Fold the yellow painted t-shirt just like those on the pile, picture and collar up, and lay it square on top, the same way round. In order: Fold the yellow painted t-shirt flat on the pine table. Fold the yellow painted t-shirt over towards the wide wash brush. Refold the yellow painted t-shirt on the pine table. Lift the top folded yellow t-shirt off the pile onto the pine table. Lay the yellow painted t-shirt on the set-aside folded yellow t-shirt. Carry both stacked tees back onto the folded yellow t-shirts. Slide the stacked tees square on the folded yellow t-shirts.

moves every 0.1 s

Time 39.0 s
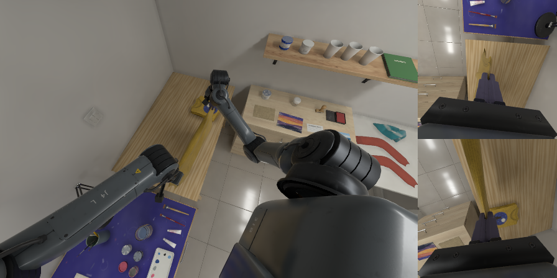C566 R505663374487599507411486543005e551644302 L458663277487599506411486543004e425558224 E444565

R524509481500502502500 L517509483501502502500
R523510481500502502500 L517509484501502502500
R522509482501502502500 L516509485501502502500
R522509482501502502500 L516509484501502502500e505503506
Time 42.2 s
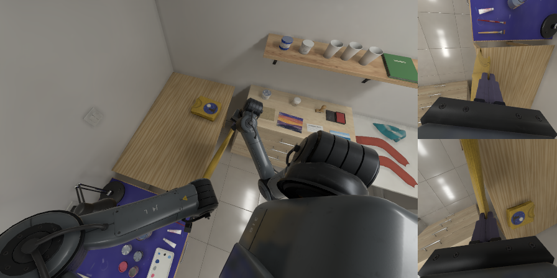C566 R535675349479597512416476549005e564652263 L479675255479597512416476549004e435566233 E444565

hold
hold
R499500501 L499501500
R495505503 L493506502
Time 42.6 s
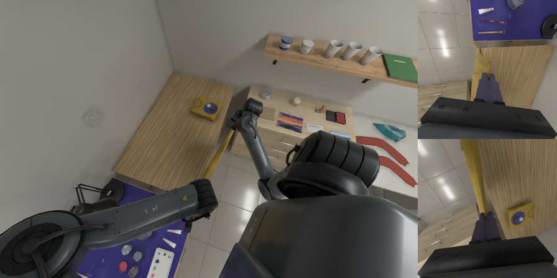C566 R534676350479597512416476549005e564652263 L479675256479597512416476550004e435567233 E444565

R489509506 L488512505501501501500
R485512508 L485514508
R484513509 L484514509
R483514510 L482514510e487514489
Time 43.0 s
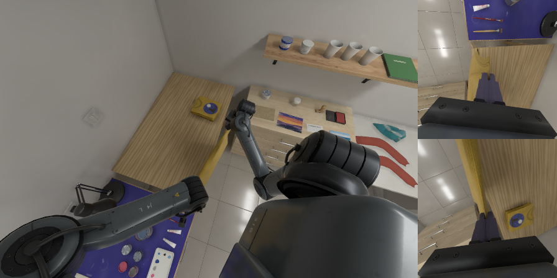C566 R528681353479597512416476549005e559652266 L472682259479597513417475550004e432570231 E444565

R482515510 L482515510e486521486
R482517511 L482516510e489515489
R481517511 L481517511
R479517512 L479518512
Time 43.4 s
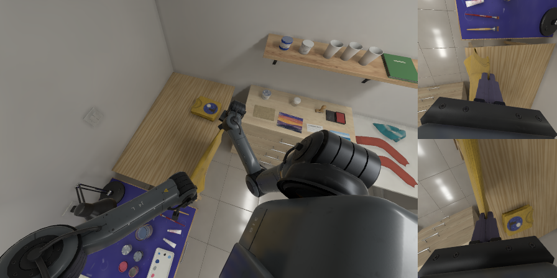C566 R520689358479597512417476549005e551652269 L464689264479597512417475550004e428577227 E444565

R479518512 L480519511
R479519512 L479519512
R479519512 L479519512
R479519512501501500500 L479519513e496516492
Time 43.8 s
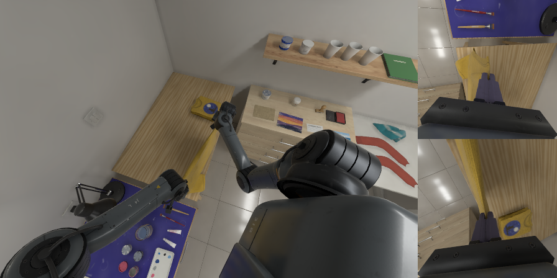C566 R510698364479597512417476549005e541650272 L454698270479597513417475550004e427581224 E444565

R479519512 L479519512e497519491
R479520512 L478520511e500515495
R479519512 L479519513e501516495
R480519511 L480519512e501520493
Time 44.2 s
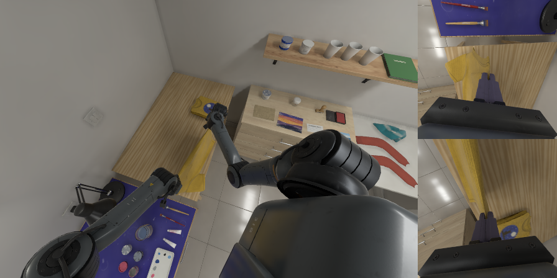C566 R502706369479597512417476550005e531647277 L446706275479597512417475550004e426589222 E444565

R480519511 L480519511
R481519511 L481519511
R482518511 L482518511e506519497
R483517511 L483518510e507519496
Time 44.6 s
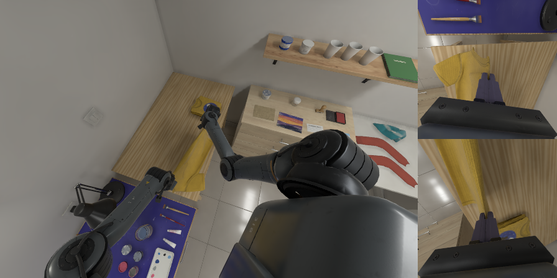C566 R493715375479597512417476550005e524644283 L437715280479597512417476550004e429597220 E444565

R483517510 L483518509
R484516510 L484516510
R486515509 L485515509e511517500
R486514507 L486515507500500500500
